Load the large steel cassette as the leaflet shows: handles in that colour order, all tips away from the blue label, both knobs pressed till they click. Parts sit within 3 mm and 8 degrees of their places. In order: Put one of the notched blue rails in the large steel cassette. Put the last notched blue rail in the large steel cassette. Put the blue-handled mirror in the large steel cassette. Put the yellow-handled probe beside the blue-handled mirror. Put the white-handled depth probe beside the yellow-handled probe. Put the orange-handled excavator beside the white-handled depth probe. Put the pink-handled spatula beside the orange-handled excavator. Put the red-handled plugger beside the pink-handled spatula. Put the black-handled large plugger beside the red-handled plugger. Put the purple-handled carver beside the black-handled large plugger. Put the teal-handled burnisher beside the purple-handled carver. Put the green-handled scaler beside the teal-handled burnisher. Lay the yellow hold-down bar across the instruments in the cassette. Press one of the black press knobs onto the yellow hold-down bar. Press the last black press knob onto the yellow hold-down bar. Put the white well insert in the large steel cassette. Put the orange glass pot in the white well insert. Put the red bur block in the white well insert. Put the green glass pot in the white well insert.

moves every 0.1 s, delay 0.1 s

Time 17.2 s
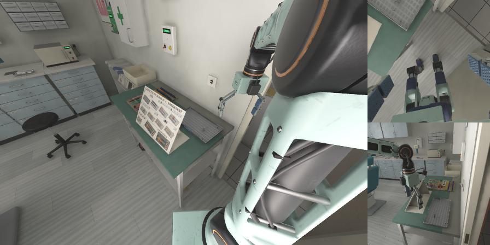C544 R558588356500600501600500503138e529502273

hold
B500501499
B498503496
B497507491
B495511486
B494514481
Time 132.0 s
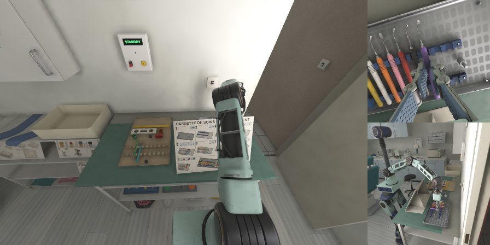C544 R576657416500600501600500503010e537558341

R501506500
R500508500
R500508500
R500506500
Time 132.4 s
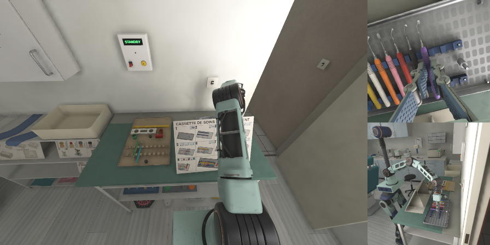C544 R576659416500600501600500503010e538559342

R500505500500500500510
R500503500500500500503
hold
R499500500
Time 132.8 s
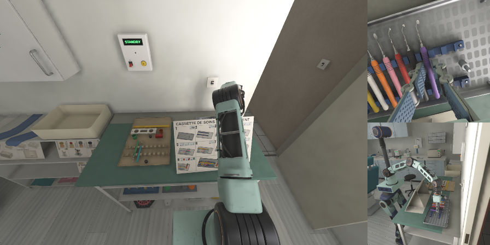C544 R577661416500600501600500503019e538560342

hold
hold
hold
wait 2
R500492500
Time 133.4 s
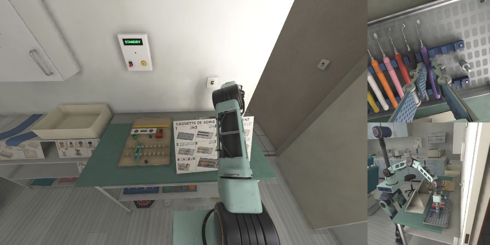C544 R576661416500600501600500503013e538560342

R497483500
R487476498
R473476495
R457480492e469475489
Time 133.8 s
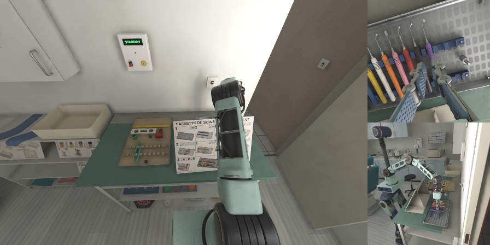C544 R571652415500600501600500503013e533553339

R446485490500500500503e462476487
R440491489e462480487
R439495489e465484486
R438497489e466487486
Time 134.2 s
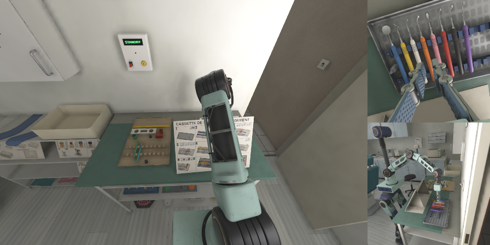C544 R546648411500600501600500503016e517544333

R438498489e467491487
R439499489499500501500
R439499489
R439499489
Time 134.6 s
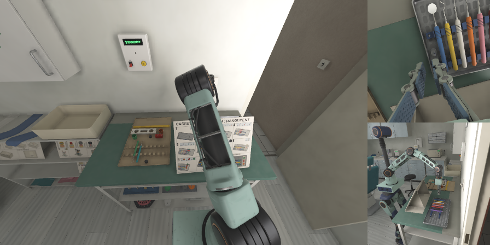C544 R519647406500600501600500503016e504540327

R438499489
R439499488
R440500487e472502485
R441500484e472502484
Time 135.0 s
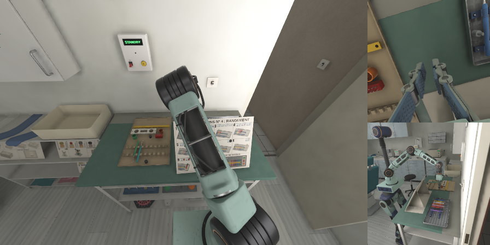C544 R492647401500600501600500503016e492539320

R440500480e474501482
R442500476e476499481
R444500473e477498479
R446500470e478497477
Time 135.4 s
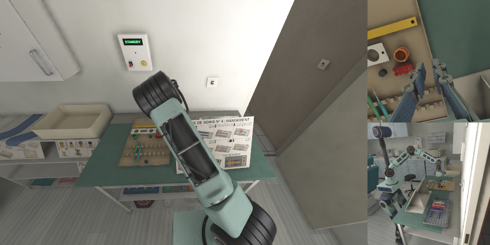C544 R470647393500600500600500503016e483539314

R448501466
R451502462
R454503460
R457504459
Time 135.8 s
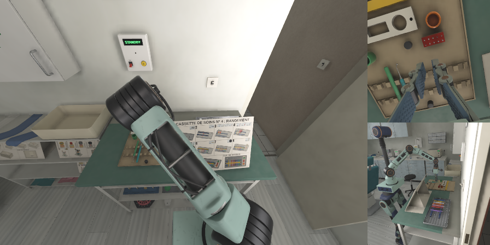C544 R448647377499600501600501503016e474538304

R461505462
R467507469
R474510476
R484513485
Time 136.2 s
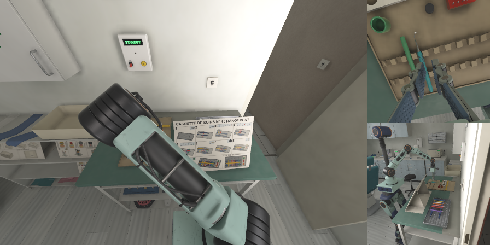C544 R432650362499600501600501503016e468537294

R492513493e493507497
R498509498e496505499
Re499501500
hold
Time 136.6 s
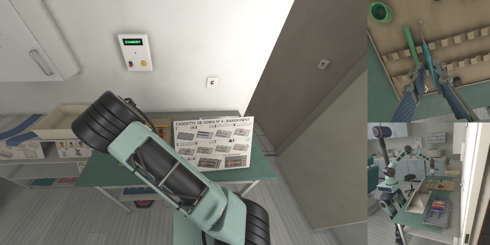C544 R429654359499600500600501503016e465540292

hold
R501505500
R501510500
R501514500
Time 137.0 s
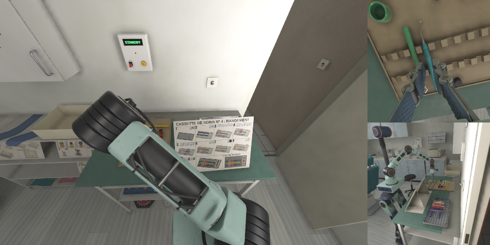C544 R429657359499600500600501503016e465541292

R501515501
R500512500
R499508500
R500505500
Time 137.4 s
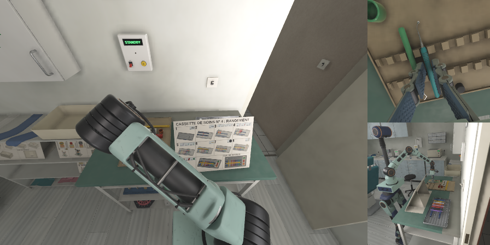C544 R429662359499600500600501503016e464543294

R500502500
hold
R500499499500500499491
hold
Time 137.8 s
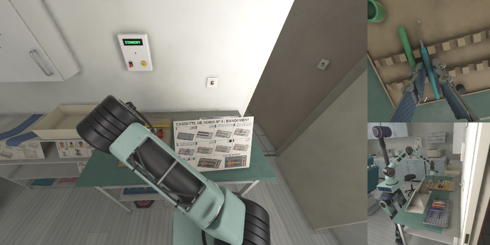C544 R429662359500600500600500503014e463543294

R500500500
hold
hold
R500500500500500501497
R500500500500500501497
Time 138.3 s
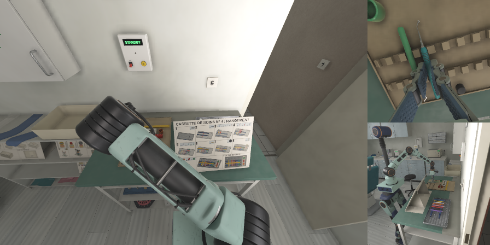C544 R429662359500600500600500503010e463543294

R500500500500500500497
R500500500500500499497
R500500500500500500497
R500500500500500500497
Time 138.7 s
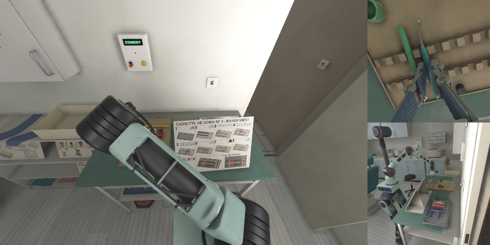C544 R429662359500600500600500503010e463543294

hold
R500501500500500500497
hold
R500500500500500500497
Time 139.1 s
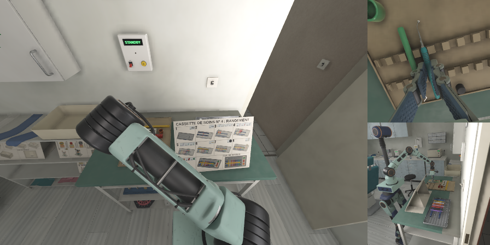C544 R429662359500600500600500503010e463543294

R500500500500500500497
R500496500
R500489500
R504480505
R510473512
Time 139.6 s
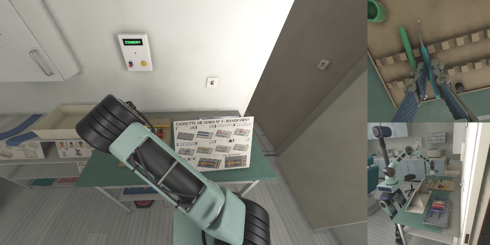C544 R429660359499600500600501503010e464542293

R520473523
R530479535e513497517
R537487543
R540493545
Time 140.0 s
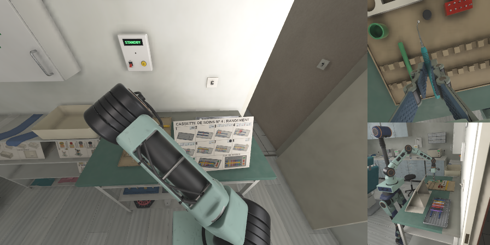C544 R439649371500600500600500503010e471539300

R543496544
R545498540
R549500535
R552500530
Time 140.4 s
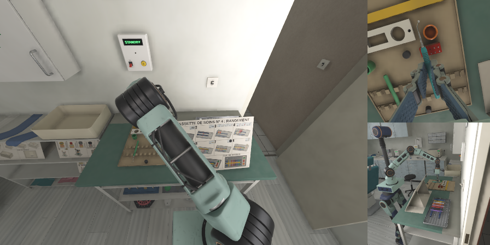C544 R458647389499600500600501503010e479541312

R555499526e520500518
R557499522e521500516
R558500518e523498515
R560500514e524497514
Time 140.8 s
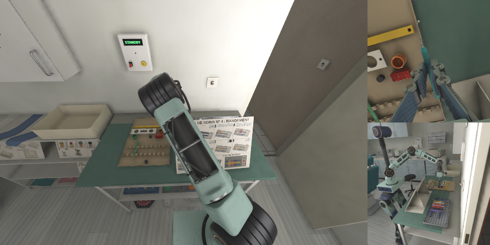C544 R483647400499600500600501503010e489541320

R560501511
R559501510
R560501510
R560501510
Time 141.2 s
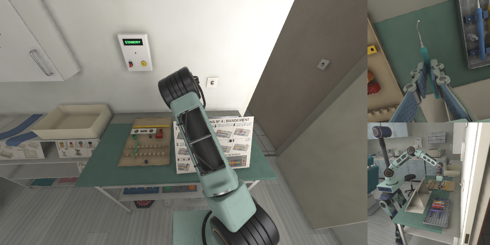C544 R509647405499600500600501503010e501540326

R560501509
R560501509e527507514
R561501510e528510514
R561501511e531511514
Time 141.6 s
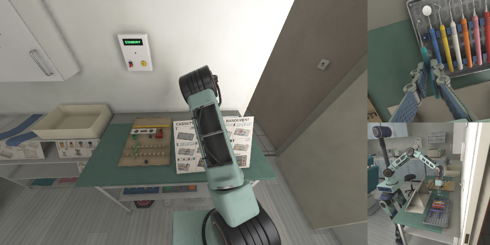C544 R535648409500600500600500503010e514543332

R561501510e533513514
R560502510
R558504509
R555506509
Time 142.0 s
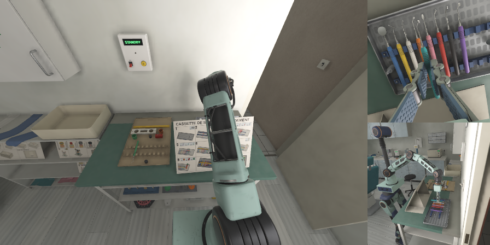C544 R561649413500600500600500503010e529550338

R547509508501500499500
R537512506
R525514504
R513515502
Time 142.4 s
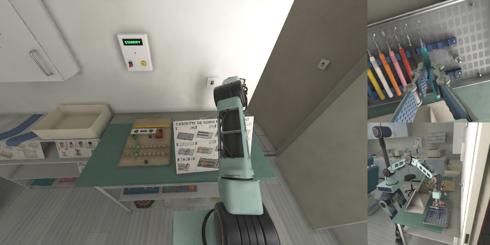C544 R580653416500600500600500503010e541558341

R504512501
R500505501
hold
hold
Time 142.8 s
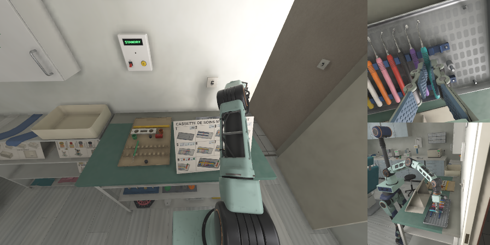C544 R582657416500600501600500503010e542560342

R500503500
R500506500
R501508500
R501507500
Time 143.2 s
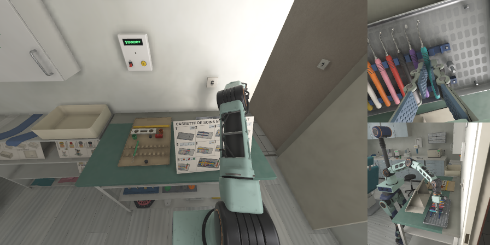C544 R582659416500600501600500503010e542561342

R500506500
R500504500500500500510
R500503500500500500503
hold
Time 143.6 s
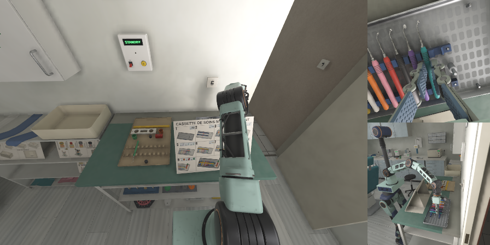C544 R582661416500600501600500503014e542562342

hold
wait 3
R500491499
R497483499
R486476497500497500500
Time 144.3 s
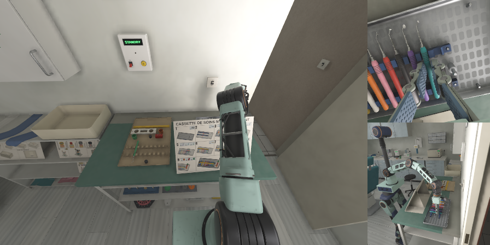C544 R582659416500600501600500503013e542560341

R473476493499494500500e478477493
R457480490499487500500e469472489
R446486487500480500503e466470486
R440492486500474500500e466471483
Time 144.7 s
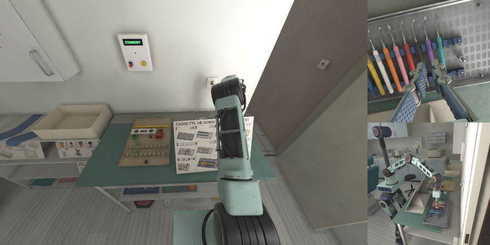C544 R568650413500600501599500517013e530548337

R439495486499471500500e470476484
R441498486499469500500e475481486
R442499486499467501500e478483485
R445499487499467500500
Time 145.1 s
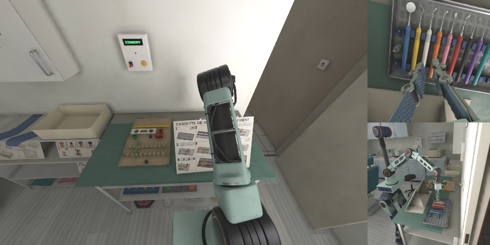C544 R542648407500600501582499558016e518538329

R447499488499467500500
R449499488499467500500
R451499488499467501500
R451499488500466501500
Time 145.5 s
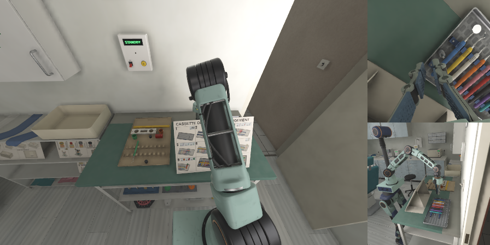C544 R519647402501600500543500590016e511534324

R452499489500467500500
R452499489500467500500
R453500488499467500500e486499493
R454500487499467500500e486499493
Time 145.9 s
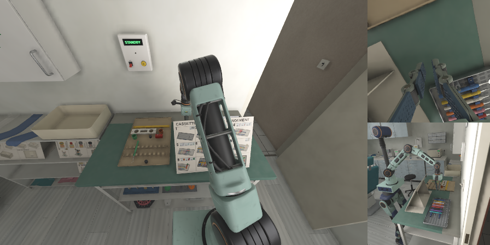C544 R498647397500600500494500600016e506532321

R453500486500467501500e488499494
R453499485500466501500
R452500483500466500500
R452500481500467500500
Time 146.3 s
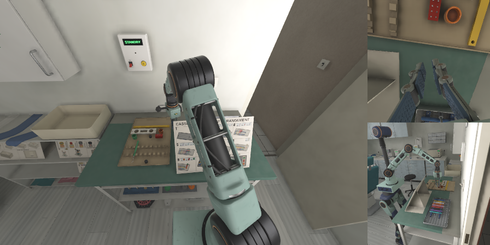C544 R478647390500600500446500584016e500531318

R451501479499467500500
R449501476499467500500
R448501473500467501500
R448502470500469501500e481502490
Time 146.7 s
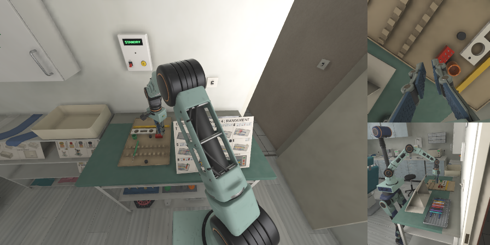C544 R456647381501600500412501547016e494532315

R448502468500471500500
R449504468500474500500
R454506470500479500500
R463507476500486501500
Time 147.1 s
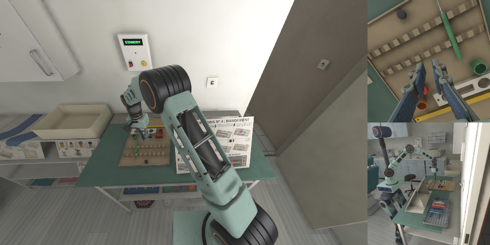C544 R434648367501600501400501507016e485535311

R470510481499492501500
R481512488
R491514494500499500500
R498508499
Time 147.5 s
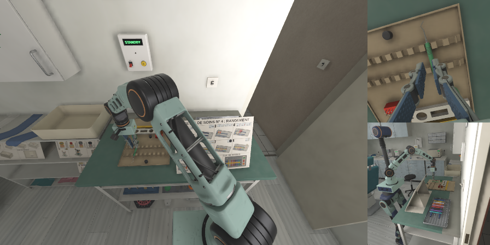C544 R423652360501600500400501497016e481538311

hold
hold
R500500500
R500501500
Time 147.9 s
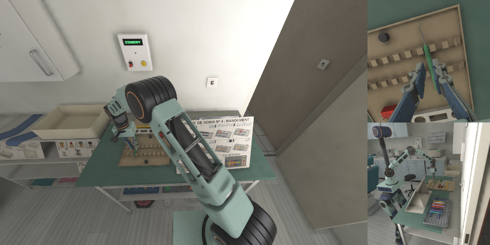C544 R422654360500600500400500496016e480539311

R500505500
R499509499500501501500
R499513499
R500514499500500501500
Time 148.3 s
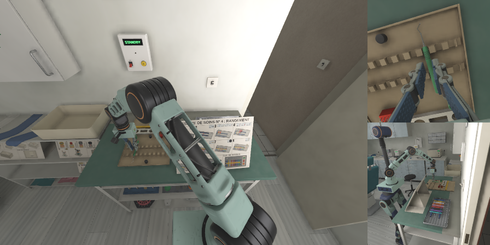C544 R422658359500600500400500497016e479541312

R500512500
R500509500
hold
R500502500
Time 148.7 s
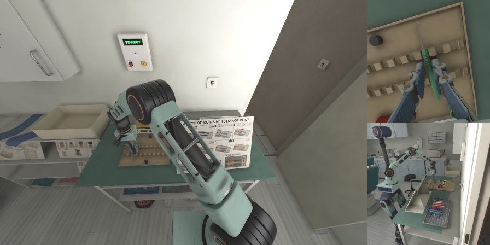C544 R422662359499600500400499497016e479542313

R500500500500500500491
hold
hold
hold
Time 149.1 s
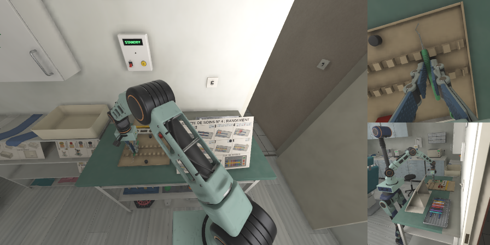C544 R422662359499600500400499497010e479542313

hold
R500500500500500500497
R500500500500500500497
R500500500500500500497
R500500500500500500497
R500500500500500500497
R500500500500500500497
R500500500500500500497
R500500500500500500497
R500500500500500500497
R500498500500500500497
R500491500500500500497
R502483502500500500497
R511476507500503500497
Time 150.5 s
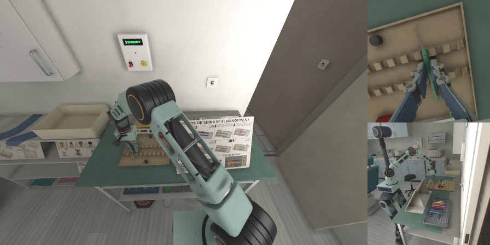C544 R422659359499600500400499497010e480540312

R523474514500506500500
R536477523499513500500e519484501
R547484530499519500500e520488504
R551491533499524500500
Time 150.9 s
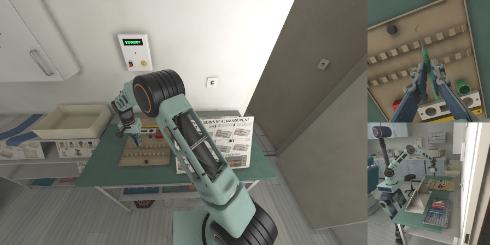C544 R434649367499600500401499511010e488534312

R553495534500528499500
R554497532500531499500
R555499530500533499500
R555499527500534499500
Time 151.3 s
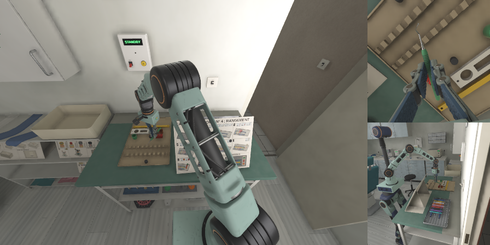C544 R457647381499600500414499552010e497532316

R553499524500533499500
R551500521500533499500
R551500518501534499500e511499505
R551500517501534499500e510500505
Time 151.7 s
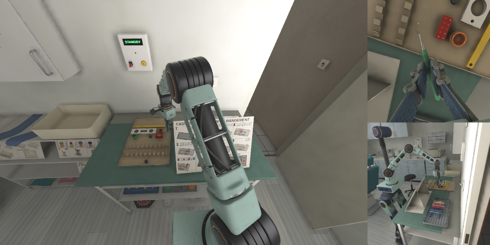C544 R480647391500600500451500587010e503531319

R549500515500533500500e511501506
R550501514500534500500e512503507
R550501513500534499500e512503507
R551500512500534499500e512504508
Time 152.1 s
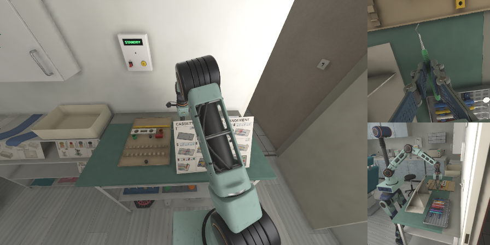C544 R502647397500600500500500600010e509532322

R551500512500533500500e513505509
R552501512501533500500
R552501513501534499500
R553501513500534499500
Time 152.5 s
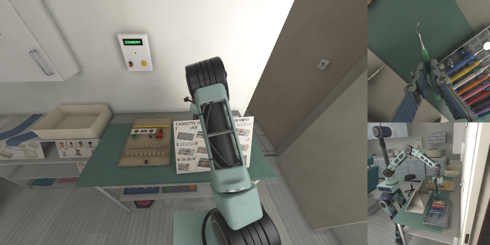C544 R522648402500600500543500590010e513534325

R556501513500534500500
R559501513500533500500
R561501514501532499500
R561502515501531499500e525523517
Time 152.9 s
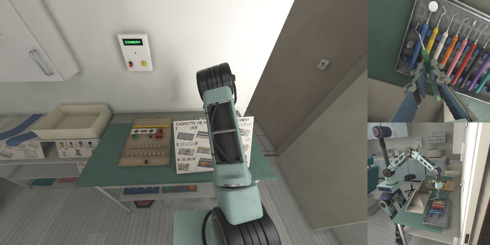C544 R546648408500600500582500558010e522540332

R562502515501529500500e528527517
R559504514501525500500
R554507513501520499500
R545511511501514499500
